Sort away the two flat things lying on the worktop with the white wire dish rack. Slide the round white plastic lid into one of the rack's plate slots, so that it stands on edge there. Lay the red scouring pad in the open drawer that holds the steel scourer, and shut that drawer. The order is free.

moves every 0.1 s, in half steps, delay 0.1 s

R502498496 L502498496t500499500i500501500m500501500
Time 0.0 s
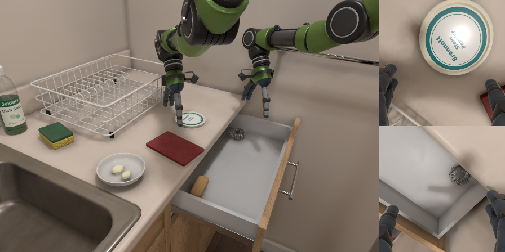C530 R568607482500600500469500595126t500425646i512574647m488574647e605522428 L493608462500600500531500405126t500575645i512426647m488426647e512521401

R502502494504502500500 L505496498500496500500t500495500i500505500m500505500
R503508493513504501500 L512492503497488501500t500495500i500505500m500505500
R510514487523508503500 L520488508496478500500t500495500i500505500m500505500
R520520482532512506500 L530484512493466501500t500499500i500501500m500501500
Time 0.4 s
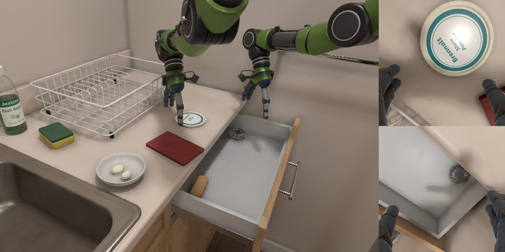C530 R568608482500600503470497595126t500425646i512574647m488574647e605524426 L493607462500600499534499406122t500570646i512431647m488431647e512521401

R542516472539518509500 L535482514491458501500t500488503i500509502m500509502
R566506460541522510500 L535480514491454501500t500498500i500501500m500501500
R590490448540524512500 L534484512493452501500t500487502i500510502m500510502
R609474438537524511500 L529486509495450502500t500503499i500499499m500499499
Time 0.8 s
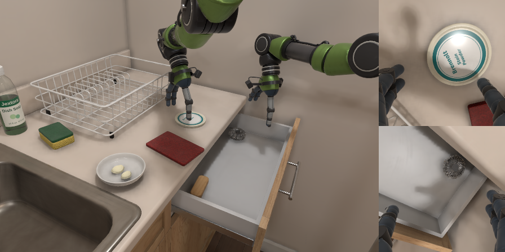C530 R575610478496597523480476595126t500425646i512574647m488574647e615537410 L498605465500600495554495416111t500564647i512436648m488436648e512516406

R620470432532524511500 L524490503497450503500t500504499i500497499m500497499
R626476428530524512500 L519492501497450503500t500507498
R625496425528524511500 L515496495497450503500i500497499m500497499
R622518427526524511500 L511498489498450504500
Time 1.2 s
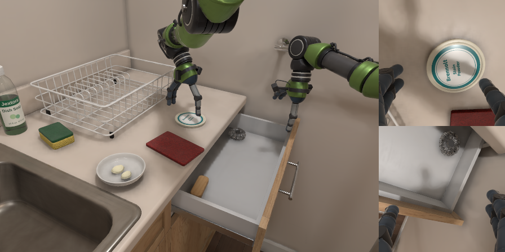C530 R594607469494591541495459591126t500425646i512574647m488574647e631547386 L502604466500600492575495434114t500566646i512435647m488435647e512516406

R620540428524524510500 L505496483498450504500
R615556430524524510500 L499496476498448504500
R606564431524524510500 L492492471498448504500
R595564435522522509500 L488490465500450504500
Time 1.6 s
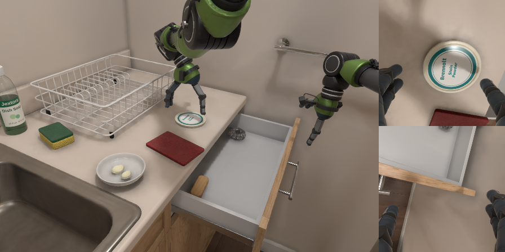C530 R610612460494586552507449586126t500425646i512574647m488574647e640548363 L502604464500600491589496454116t500567646i512434647m488434647e513523399

R576556445519518508500 L485488457501450503500
R558544457514514503500 L483488452501450503500
R537528472510510502500 L481486447501450503500
R519516484 L480486442501450503500
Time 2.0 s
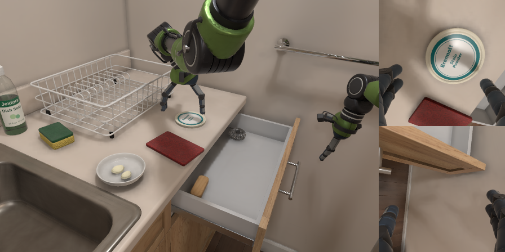C530 R625622451497579561519440578126t500425646i512574647m488574647e641545348 L500602458501600491599498484116t500567646i512434647m488434647e513532388

L482486437503450503500
L484484433503450503500
L485484431503450503500
L485482429503450503500
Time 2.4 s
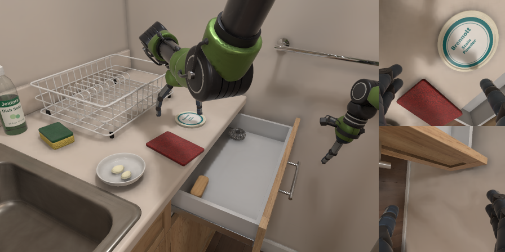C530 R626623450498578563521439576126t500425646i512574647m488574647e641545345 L497600448501600493599500511116t500567646i512434647m488434647e516539374

R501498498 L486482428503450503500
L486480428503450503500
L487480426504450502500
L490480425504450502500
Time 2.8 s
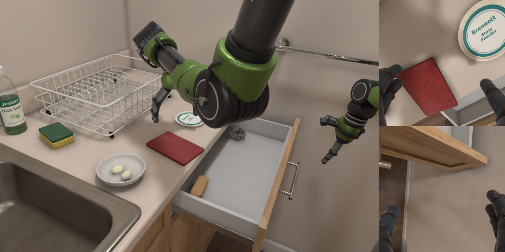C530 R626623449498578563521439576126t500425646i512574647m488574647e641545345 L495597437501600495593501538116t500567646i512434647m488434647e520545360

L490482425506450502500
L491486425505450504500
L492496423505450504500
L492510423503450503500
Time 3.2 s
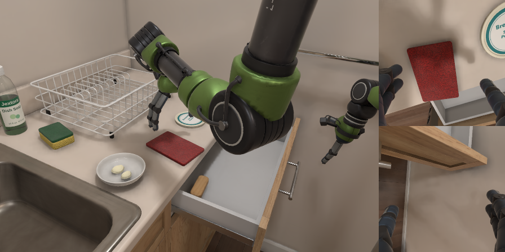C530 R626623450498578563521439576126t500425646i512574647m488574647e641545345 L493594425501600498579500562116t500567646i512434647m488434647e527548347

L494534435504456502500
L496560451502468501500
L497572471502480501500
L498568484
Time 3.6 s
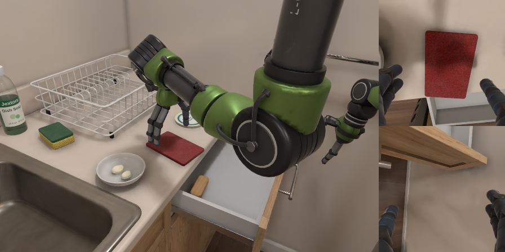C530 R626623449498578563521439576126t500425646i512574647m488574647e641545346 L492600416501600500563500578116t500567646i512434647m488434647e534548336

L499546493
L500526496
hold
hold
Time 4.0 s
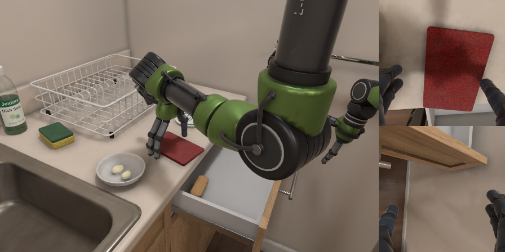C530 R626623450498578563521439576126t500425646i512574647m488574647e641545346 L492608415501600500561500580116t500567646i512434647m488434647e536548334

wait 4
R502498496 L503498499
hold
hold
hold
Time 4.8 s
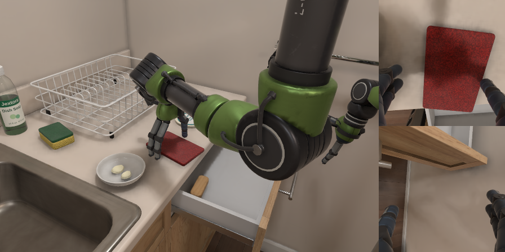C530 R626623449498578563521439576126t500425646i512574647m488574647e641545345 L492608415500600500561500580116t500567646i512434647m488434647e536548334

hold
L502500501
L505500504499502502500
L508502507
L510502508
L511502509500502500500
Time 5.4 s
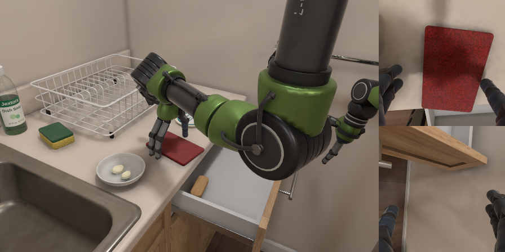C530 R627623449498578563521439576126t500425646i512574647m488574647e641545345 L493608415500600500561500579116t500567646i512434647m488434647e536548334

L511502511
L511502511
L511502511502502501500
L509502510t500498500i500502500m500502500
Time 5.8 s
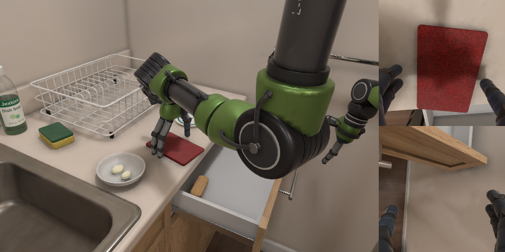C530 R627623449498578563521439576126t500425646i512574647m488574647e641545345 L494609417500600500562501579116t500567646i512434647m488434647e535548335

L508504507t500497501i500502501m500502501
L505508504t500499500i500501500m500501500
L502512501t500498500i500502500m500502500
L501514498t500493501i500506501m500506501
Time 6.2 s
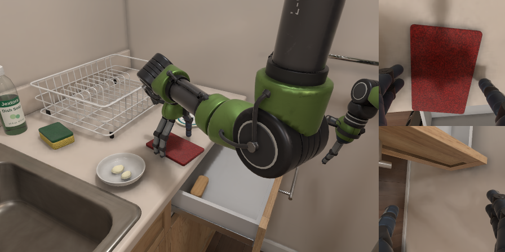C530 R627623449498578563521439576126t500425646i512574647m488574647e641545345 L495609419499600500562500578112t500565646i512435647m488435647e535548335

L501514498t500499500i500501500m500501500
L501514498
L501514498t500503499
L501514498
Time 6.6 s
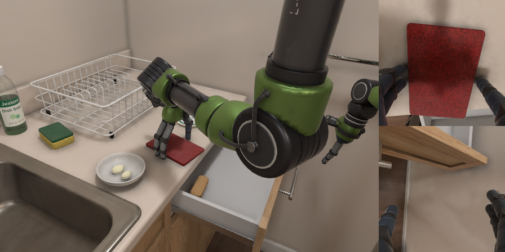C530 R626623449498578563521439576126t500425646i512574647m488574647e641545345 L496612419499600500562500578107t500562646i512438647m488438647e535548335

L501498498
hold
hold
Lt500501500
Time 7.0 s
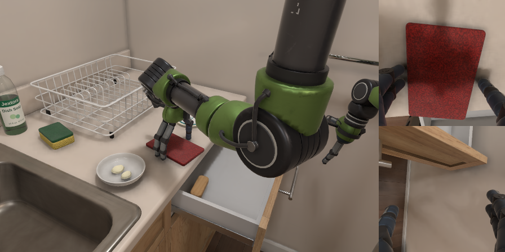C530 R627623449498578563521439576126t500425646i512574647m488574647e641545345 L496612419499600500562501578109t500564646i512437647m488437647e535548335

hold
hold
Lt500493500i500506500m500506500
Lt500488500i500511500m500511500
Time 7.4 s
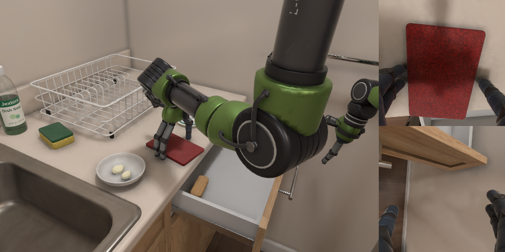C530 R626623449498578563521439576126t500425646i512574647m488574647e641545345 L496612419499600500562500578110t500565645i512437647m488437647e535548335

Lt500488500i500511500m500511500
Lt500498500i500501500m500502500
Lt500495501i500503501m500503501
Lt500490501i500506501m500506501
L501496498t500489501i500508501m500508501
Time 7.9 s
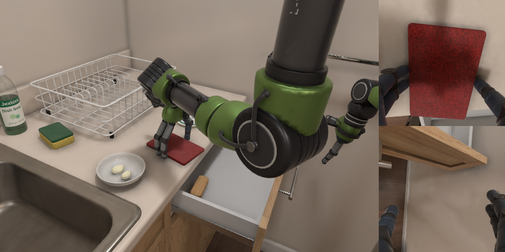C530 R626623449498578563521439576126t500425646i512574647m488574647e641545345 L496612419499600500562500578096t500557645i512444647m488444647e535548335

L501490498t500489500i500510500m500510500
L501478498i500511500m500511500
L501462498t500489500
L501448498
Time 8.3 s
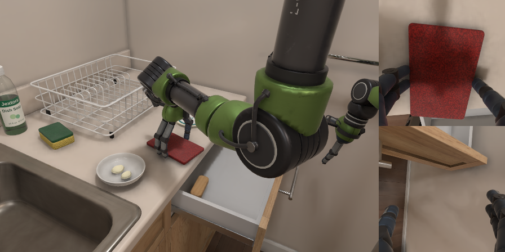C530 R626623449498578563521439576126t500425646i512574647m488574647e641545345 L496611419499600500562500578090t500554646i512446647m488446647e535548335

L501438498
L501440498t500488500i500511500m500511500
L501458498
Lt500488500
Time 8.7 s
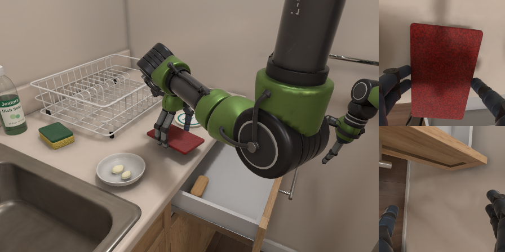C530 R627623449498578563521439576126t500425646i512574647m488574647e641545345 L496603419499600500562500578086t500552645i512448647m488448647e535548335

hold
L501496498t500492500i500506500m500506500
Lt500495500i500504500m500504500
Lt500498500i500502500m500502500
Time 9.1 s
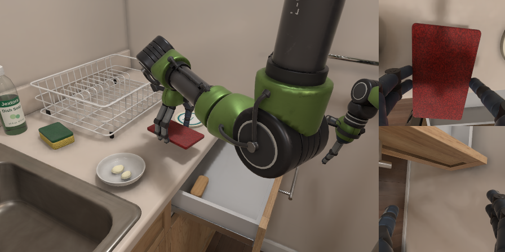C530 R626623449498578563521439576126t500425646i512574647m488574647e641545345 L496599419499600500562500578081t500549645i512451646m488450646e535548335

L505500498500504500500t500499500i500501500m500501500
L518500499500510500500t500500501
L535502499498520499500t500501500i500500501m500500501
L556502499498532499500
L572502499500542500500t500498500i500502500m500502500
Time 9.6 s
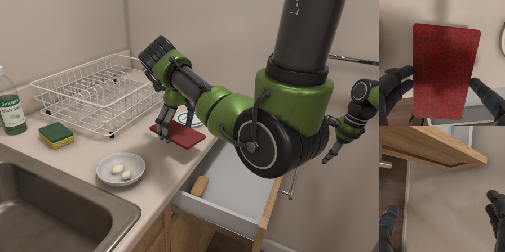C530 R626623449498578563521439576126t500425646i512574647m488574647e641545345 L498600419499600500566500575083t500550646i512450647m488450646e535548335

L583504497500546500500t500495500i500504500m500504500
L588504497500550500500t500491500i500507500m500507500
L588504495500550500500t500493500i500505500m500505500
L588504495500552500500t500495500i500504500m500504500
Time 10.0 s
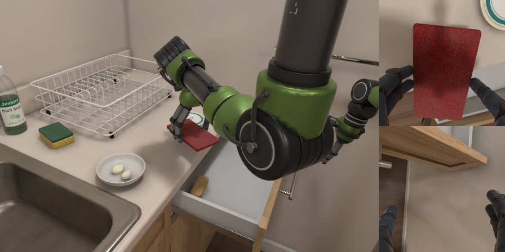C530 R627623449498578563521439576126t500425646i512574647m488574647e641545345 L510600419499600500582501558081t500549645i512451647m488451647e535548333

L588506495501552498500t500497500i500503500m500503500
L586506496501552498500t500498500i500502500m500502500
L587508494499550497500t500499500i500501500
L585512493499550497500m500501500
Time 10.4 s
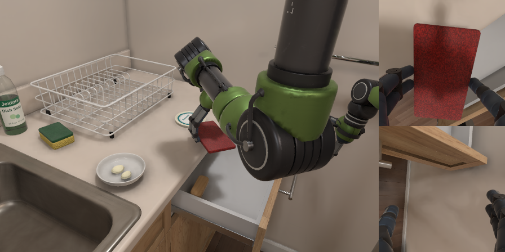C530 R627623449498578563521439576126t500425646i512574647m488574647e641545345 L523601419499600500595501532080t500549645i512451647m488451647e535548332

L585518493501550498500t500499500
L582530494501550498500
L578550495501550498500
L568574497499546497500
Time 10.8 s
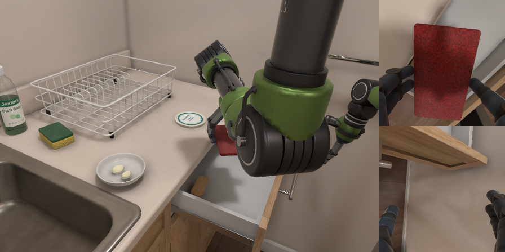C530 R627623449498578563521439576126t500425646i512574647m488574647e641545345 L537604419499600500600501505080t500549645i512451647m488451647e534548332

L553602498499538497500t500499500
L537622500498526499500
L520636497500516500500i500500499
L507636499
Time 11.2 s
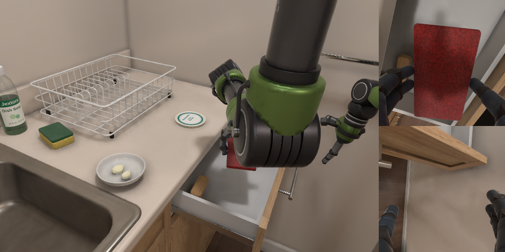C530 R627623449498578563521439576126t500425646i512574647m488574647e641545345 L546618419500600499599500483081t500549645i512451647m488451647e533548337

L502626496
L499606497i500501500m500501500
L500582496
L501560498
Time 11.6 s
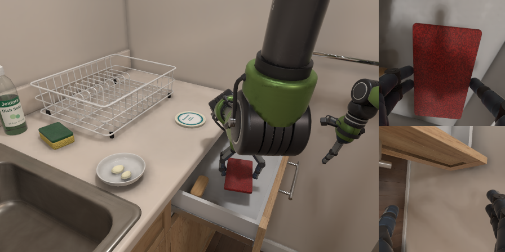C530 R627623449498578563521439576126t500425646i512574647m488574647e641545345 L547639419500600499598500480081t500549645i512451646m488451647e533548344

L502546496
L501534498t500499500i500501500m500501500
Lt500499500i500501500m500501500
Lt500501500i500499500m500499500
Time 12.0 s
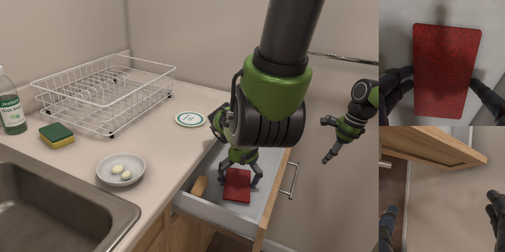C530 R627623449498578563521439576126t500425646i512574647m488574647e641545345 L547648419500600500598500480081t500549645i512451646m488451647e532548348

Lt500503500i500497500m500497500
Lt500504500i500496500m500496500
Lt500507500i500493500m500493500
Lt500513500i500487500m500487500
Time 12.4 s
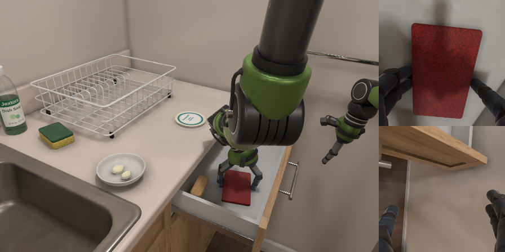C530 R627623449498578563521439576126t500425646i512574647m488574647e641545345 L547649419500600500598500480086t500552645i512448646m488448647e532548349

hold
Li500493500m500493500
hold
hold
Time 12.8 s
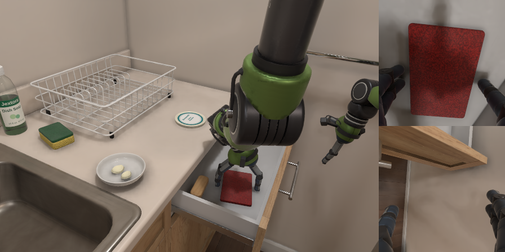C530 R627623449498578563521439576126t500425646i512574647m488574647e641545345 L547649419500600500598500480112t500565645i512436646m488436647e532548349

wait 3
L501484498
L501462498
L501430498
L502402496t500495500i500505500m500503500
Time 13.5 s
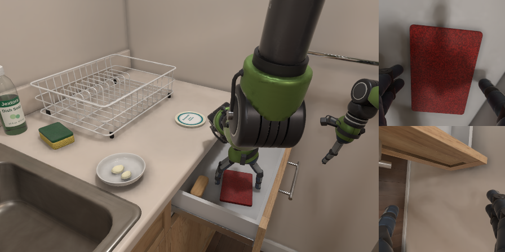C530 R627623449498578563521439576126t500425646i512574647m488574647e641545345 L547646419500600500598500480112t500565645i512436646m488436647e532548348

L507380494499500502500t500487500i500513500m500511500
L520368489498504506500i500513500m500511500
L543370479495508511500t500488500i500513500m500511500
L568382465495512517500t500488500i500513500m500511500
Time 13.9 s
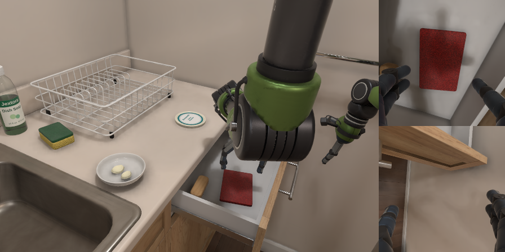C530 R627623449498578563521439576126t500425646i512574647m488574647e641545345 L549628418498600500598502479089t500553645i512448646m488445647e533548340

L593410447493514523500t500488500i500513500m500511500
L611440435493516527500t500488500i500512500m500511500
L620472421493518527500t500488500i500512500m500512500
L623494416495520528500t500488500i500512500m500512500
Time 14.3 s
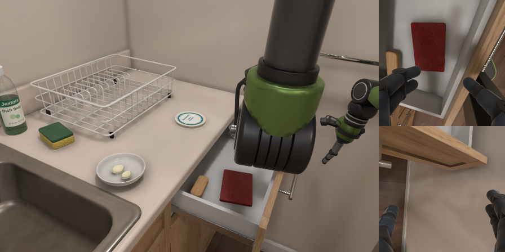C530 R627623449498578563521439576126t500425646i512574647m488574647e641545345 L563614411485599497595513471061t500539645i512462646m488458647e532548335

L620516412496520531500t500493500i500510500m500512500
L614536410496520531500t500495500i500505500m500506500
L601560411497520533500t500496500i500503500m500506500
L582584415498520536500t500498500i500501500m500502500
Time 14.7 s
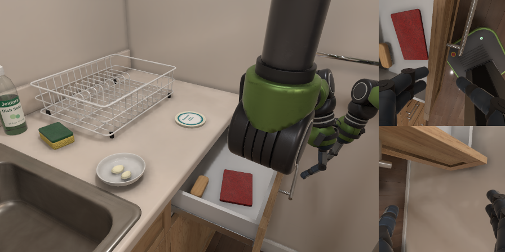C530 R627623449498578563521439576126t500425646i512574647m488574647e641545345 L581616398468595497587528461041t500529645i512472646m488470647e532548337

L547608431497518540500t500495499i500504499m500505499
L513624451499516540500t500498500i500501500m500502500
L480618475500514537500t500500501m500502500
L458602492502512531500t500502500
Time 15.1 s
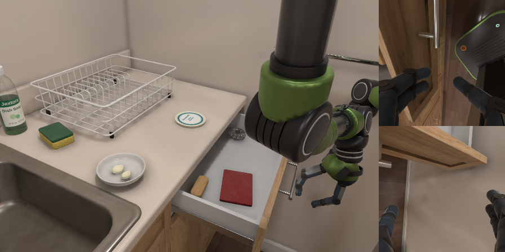C530 R627623449498578563521439576126t500425646i512574647m488574647e641545345 L589633388447585499575546452034t500526645i512475646m488473647e541548344

L443570507507508525500t500501500
L436542519512506518500
L430520530516504513500
L424510534519504512500
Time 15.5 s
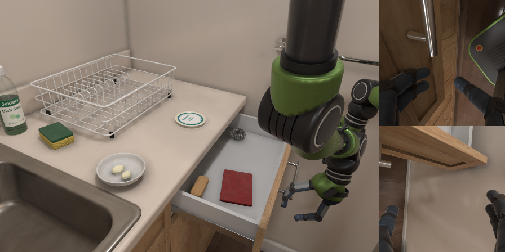C530 R627623449498578563521439576126t500425646i512574647m488574647e641545345 L580644389436577505565558451036t500527645i512474646m488474647e547547349

L415506539523504513500
L400508544526504517500
L392508547527504518500i500495501m500496500
L389508550527506518500i500494501
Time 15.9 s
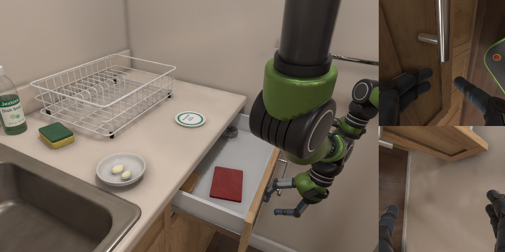C530 R627623449498578563521439576126t500425646i512574647m488574647e641545345 L567645396430570515559568457032t500527645i512478646m488477646e542548346

L389508550527506518500i500493502
L389508550527506518500i500492502m500495501
L389508550529504518500i500492502
L389508550529504518500i500491502
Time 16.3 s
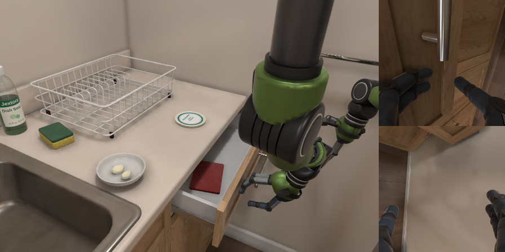C530 R627623449498578563521439576126t500425646i512574647m488574647e641545345 L550646404425560527551579466033t500527645i512477646m488476646e538548343

L389506550527504518500i500491502m500495502
L391504551524504516500i500491502
L399504548521504513500i500491501m500495501
L410502541515504510500i500491501m500495501
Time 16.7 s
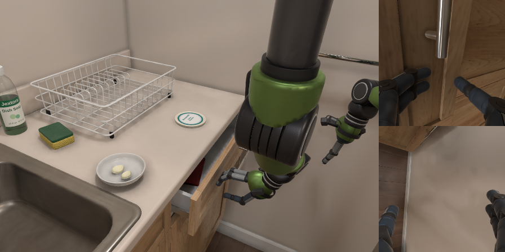C530 R627623449498578563521439576126t500425646i512574647m488574647e641545345 L534647412420548536542588477035t500527645i512475646m488475647e535548341

L430502530510502506500
L451500521
L466500514
L476498512502500501500m500498500
